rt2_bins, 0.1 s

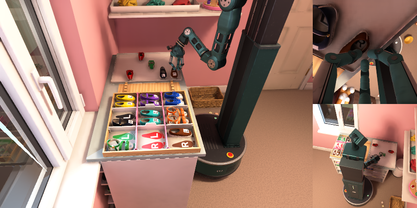R 292 -188 49, -1 9 -100, -99 -14 0, 14, tips 0 -15 152, 13 7 153, -13 7 152. Base. Camera 496 1028 758, -4 -76 -65, -100 5 -1

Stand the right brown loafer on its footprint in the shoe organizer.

0 128 128 124 128 128 128 238 128 130 128 125 126 128 130 127 128 128 128 128
